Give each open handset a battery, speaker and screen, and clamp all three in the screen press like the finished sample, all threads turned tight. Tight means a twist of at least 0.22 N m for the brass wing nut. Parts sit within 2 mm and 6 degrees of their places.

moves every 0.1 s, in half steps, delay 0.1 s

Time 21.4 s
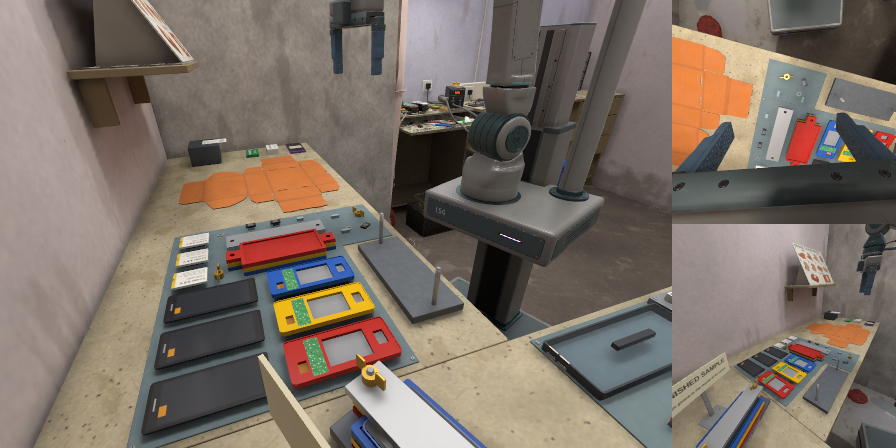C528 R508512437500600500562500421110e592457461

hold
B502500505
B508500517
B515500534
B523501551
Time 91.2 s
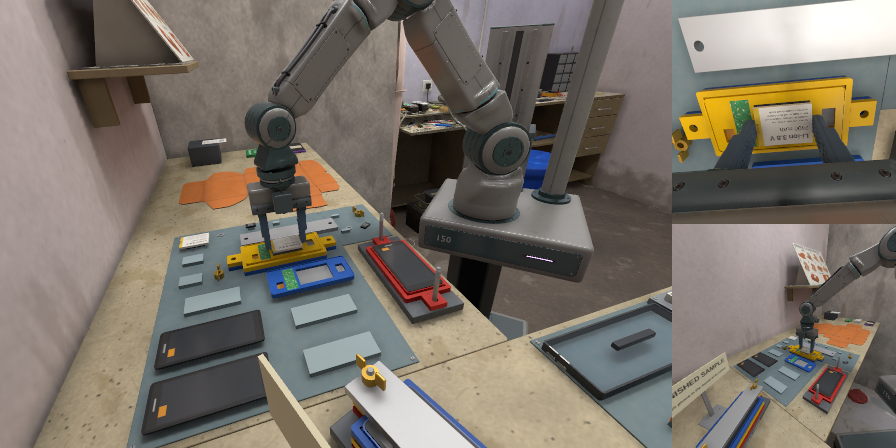C528 R469587392500600499595500532059e529476431

R500504500
hold
hold
hold
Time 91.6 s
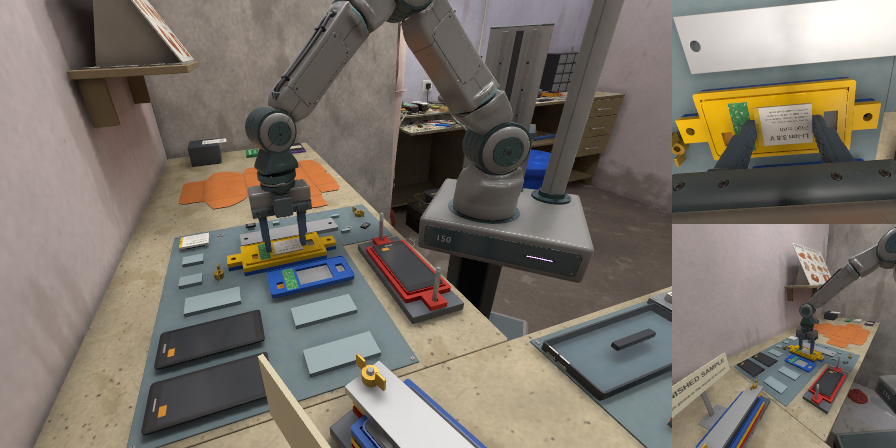C528 R469588392500600499595500532059e528476430

R500498500500500500510
R500498500500500500507
hold
R500500500
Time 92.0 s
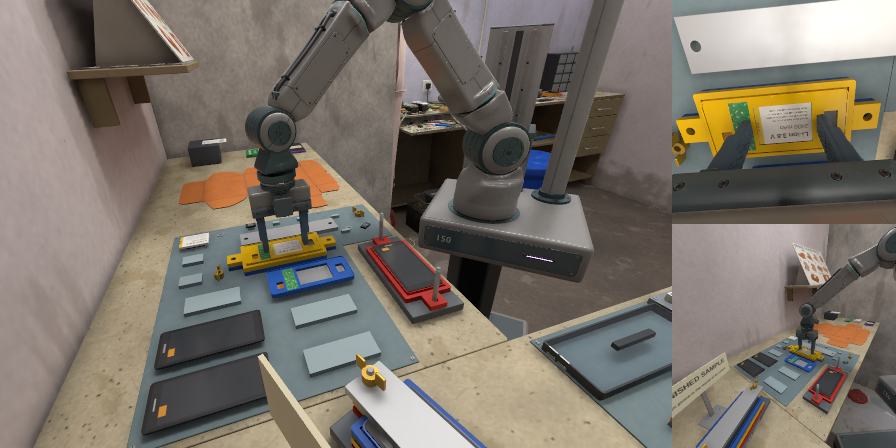C528 R469588392500600499595500532066e528476431

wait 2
R497490502
R493480508
R476472528
R456472552
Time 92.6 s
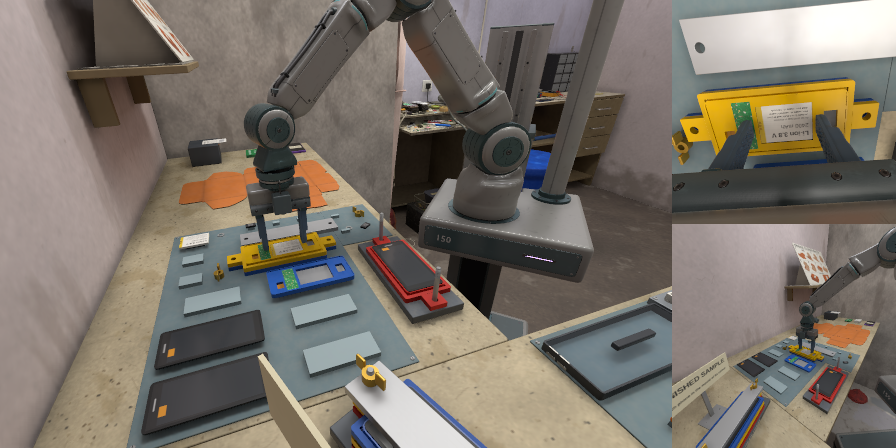C528 R468586392500600499595500532066e529476431

R431480578
R417490593
R417500593
R426508582
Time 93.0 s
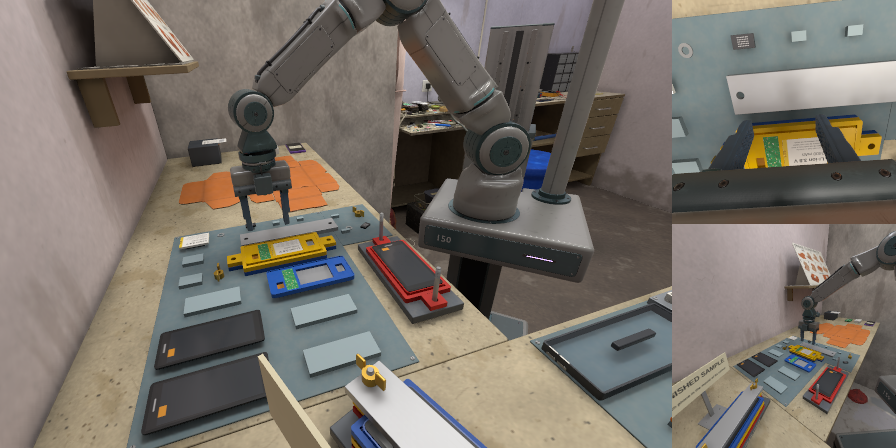C528 R456582406500600499595500532066e526478437

R445516563
R462520546
R479520525
R488514511
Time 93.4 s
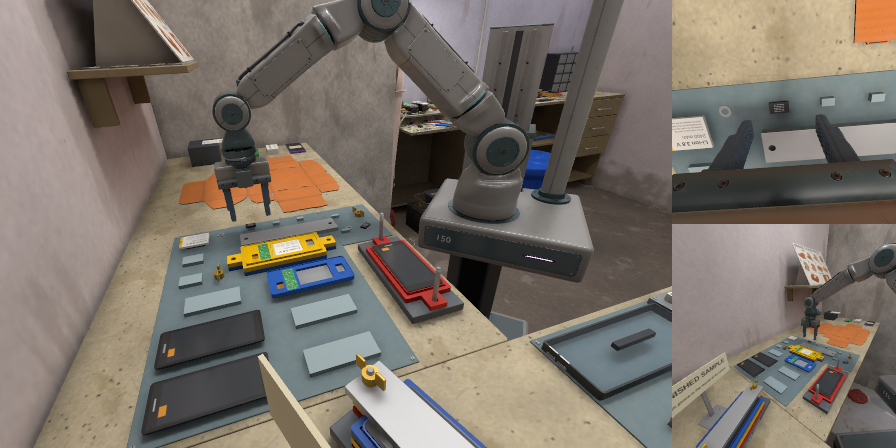C528 R444585420500600499595500532066e519484443

hold
R498502501
R500500500
hold
hold
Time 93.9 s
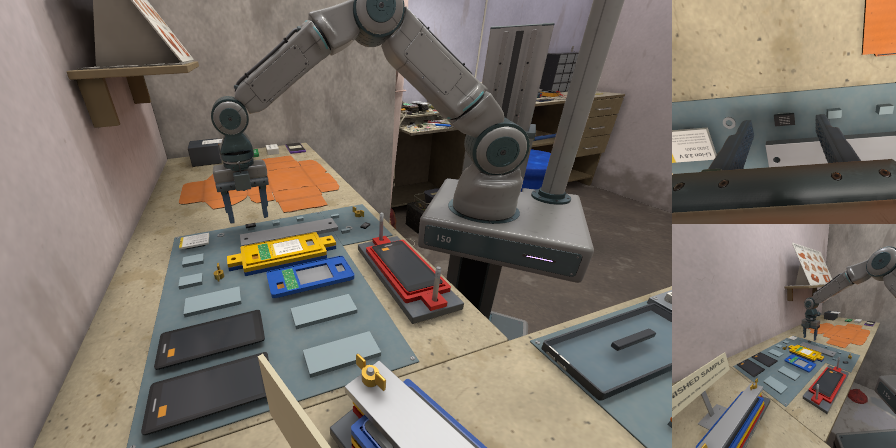C528 R443587422500600499595500532066e517486444

R502512499500500500470
R502522499
R502524499
R500514497
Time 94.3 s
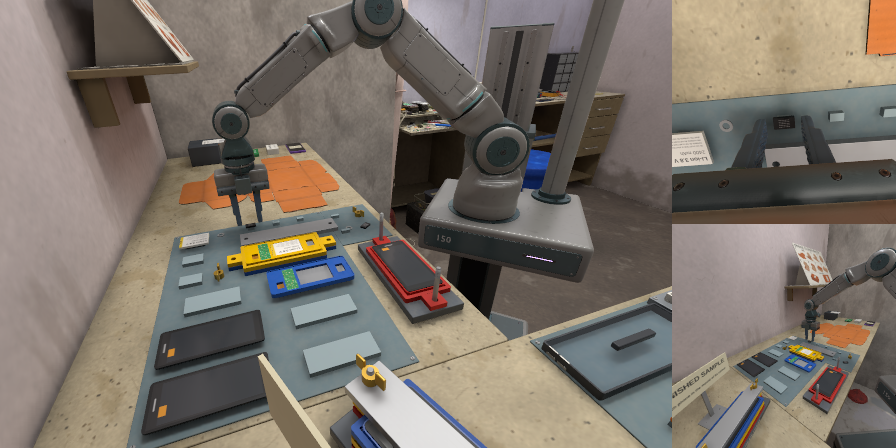C528 R443589421500600499595500532036e517487444

R502506499
R500502500
hold
hold
hold
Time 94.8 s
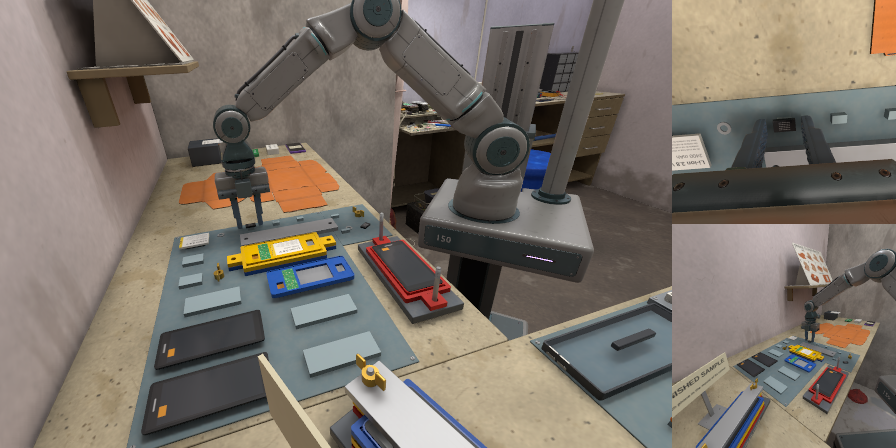C528 R443591421500600499595500532036e516487443

R500500500500500500483
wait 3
R500500500500500500495
hold
hold
R502490499
R505480496500506500500
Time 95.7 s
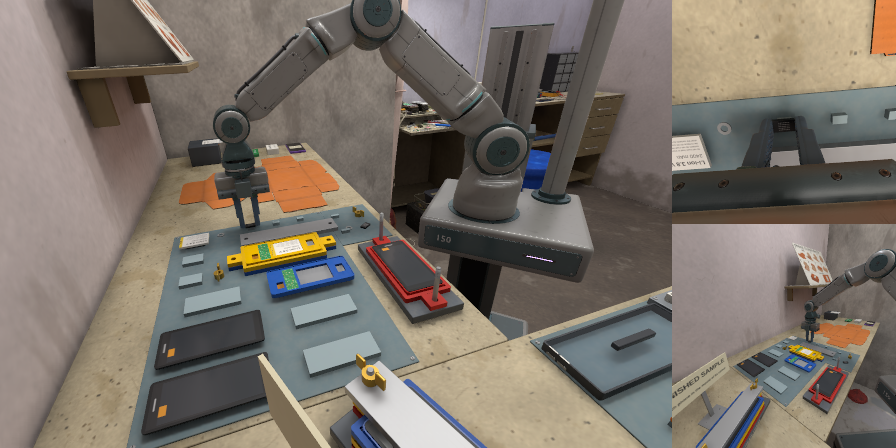C528 R443591421500600499595500532023e516487443

R522468486500524500500
R539464476500546500500
R559464462501568502500
R570472454500584500500
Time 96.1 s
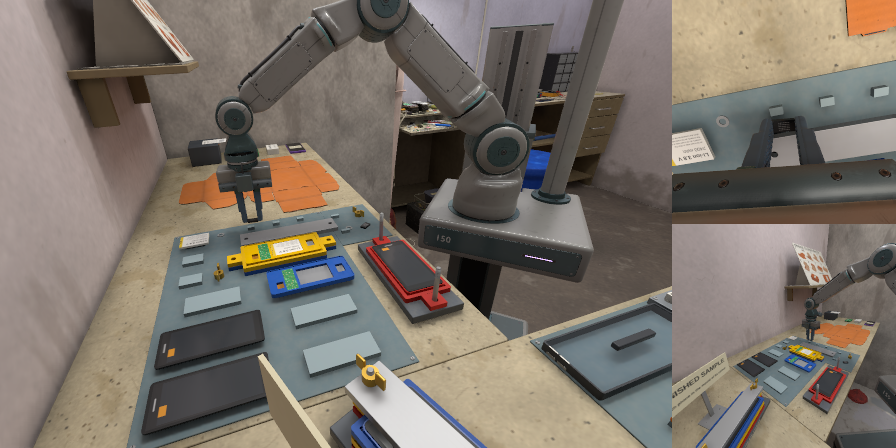C528 R447585419500600499599500516023e520483441

R578480448500590500500
R578488448499592498500
R578494448499592498500
R575500450499592498500
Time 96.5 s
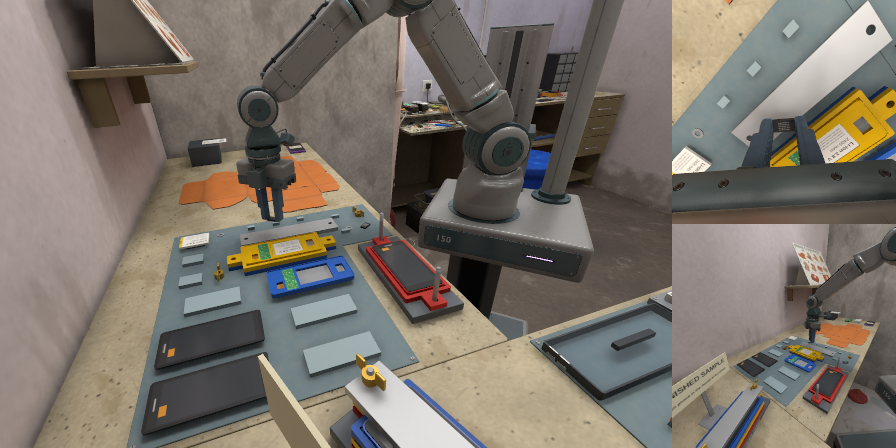C528 R462581409499600500591501458023e532473432

R570504454502584499500
R562508459502574499500e532486476
R548514467500558500500
R533518478499542498500
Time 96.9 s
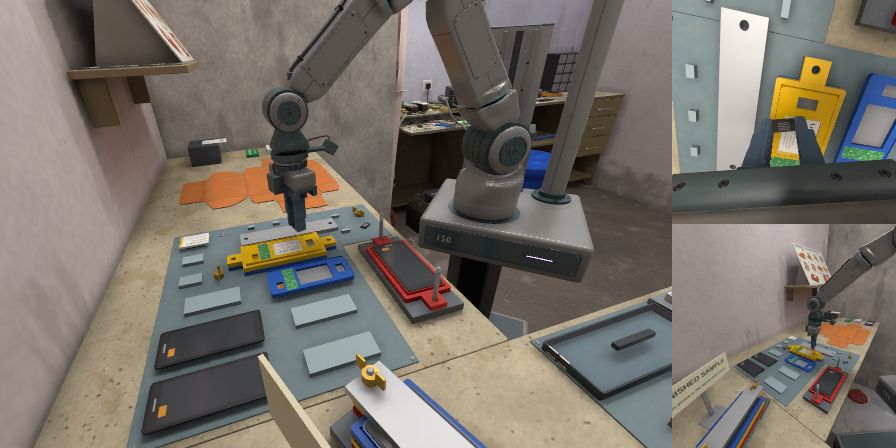C528 R476582399500600500552500414023e541469425

R521516487499526498500
R510514493500512500500
hold
hold
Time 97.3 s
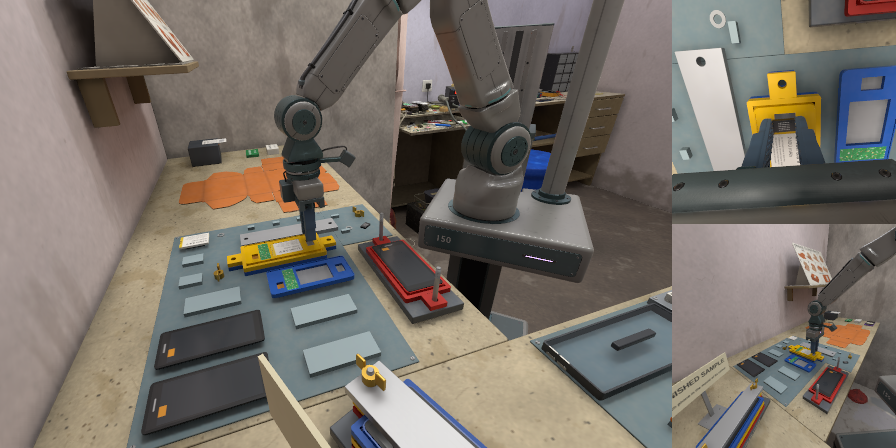C528 R481585396500600500532500405023e542469423

R501500502
hold
hold
R500508500500502500500
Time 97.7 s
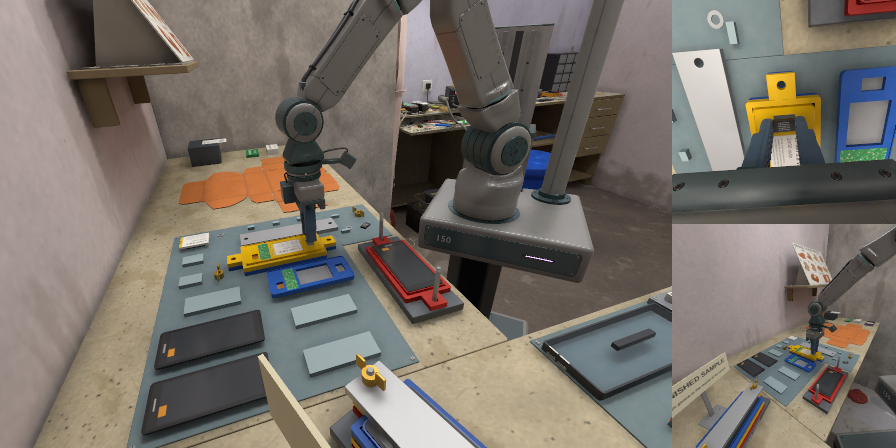C528 R481585396500600500532500405023e542469423

R500516500
R500516500
R500510500
hold
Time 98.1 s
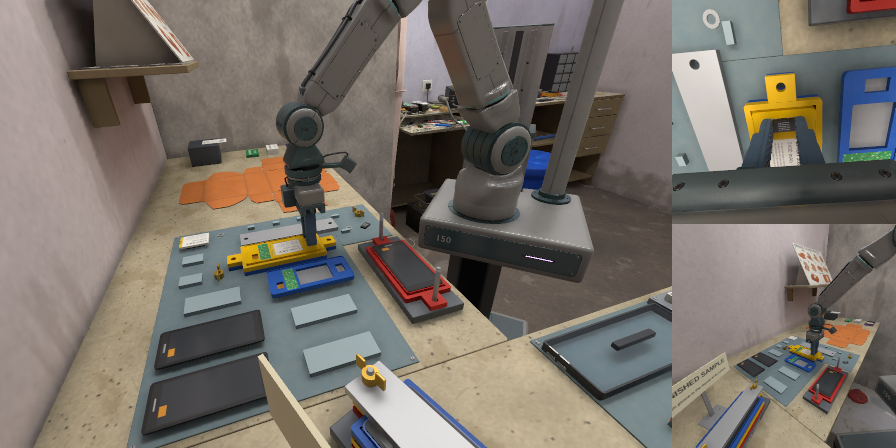C528 R481588396500600500532500405023e541469422

hold
hold
R500500500
hold
R500500500500500500510
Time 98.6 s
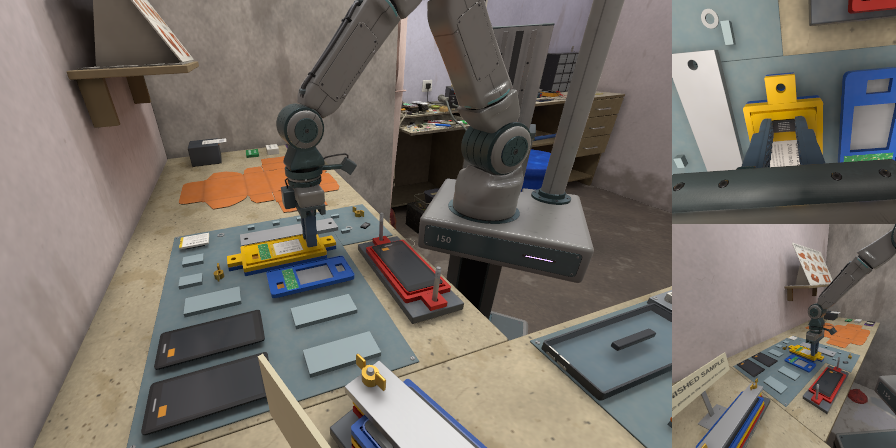C528 R481588396500600500532500405023e540470422

R500500500500500500507
hold
hold
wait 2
R499490496
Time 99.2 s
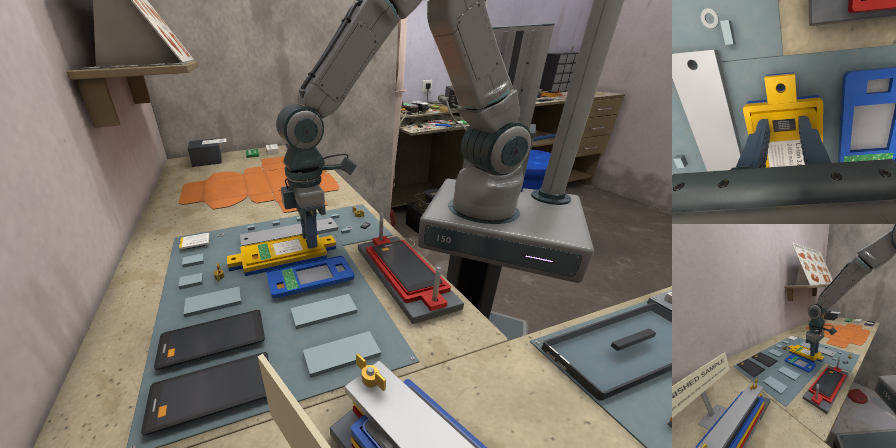C528 R481588396500600500532500405030e540470422

R495480489
R481474464
R468476436
R453480406
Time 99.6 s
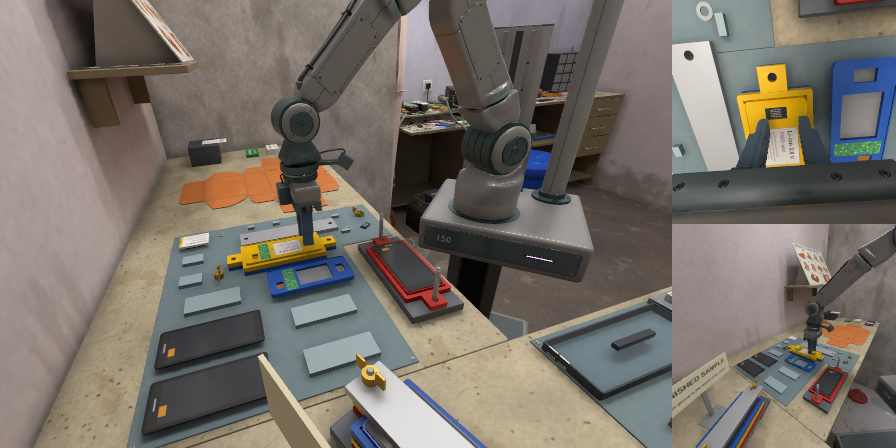C528 R479584392500600500532500405030e541469421

R443484388
R438492379
R437498377
R437502377
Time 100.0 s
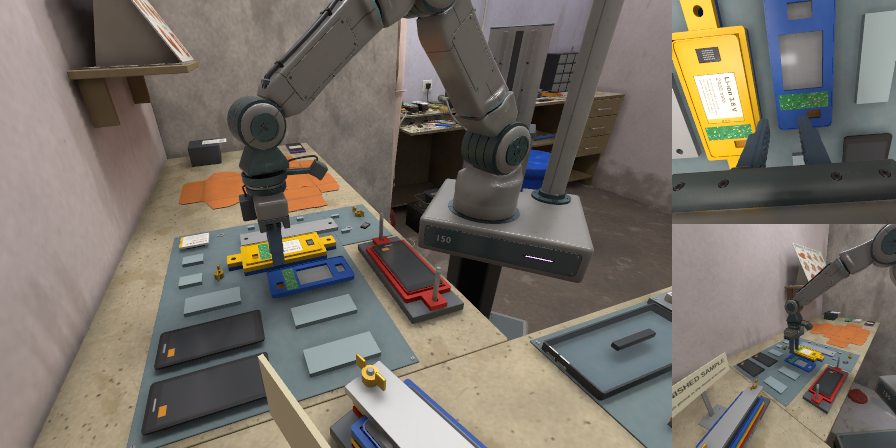C528 R467582369500600500532500405030e533477411

R438506379
R444510390
R450514405
R461516427
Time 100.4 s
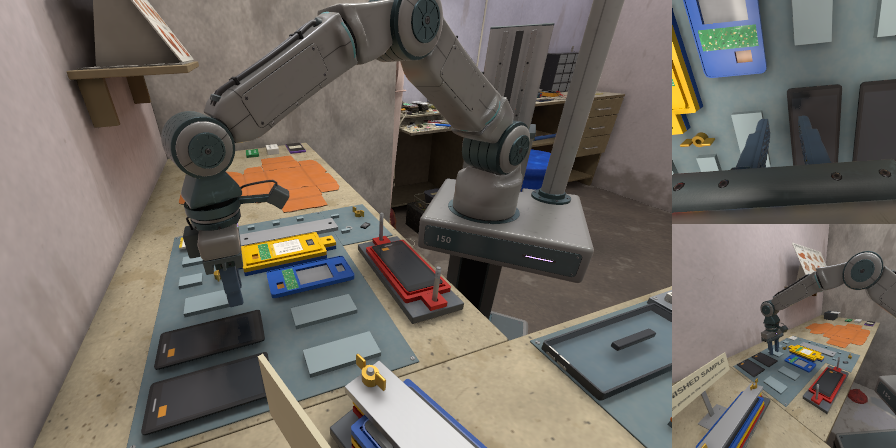C528 R455583346500600500532500405030e523493397

R473518446
R484516467
R491514484
R496508495
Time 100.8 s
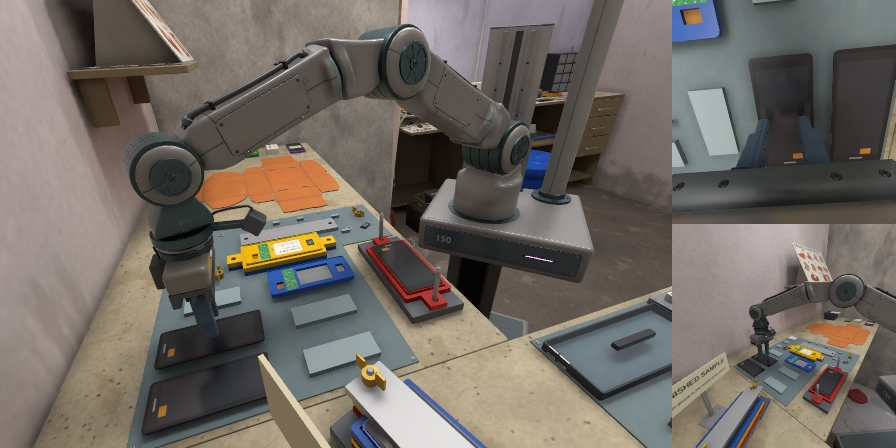C528 R450586336500600500532500405030e518506389

hold
hold
R500500500500500500540
R500500500500500500540
R500500500500500500540
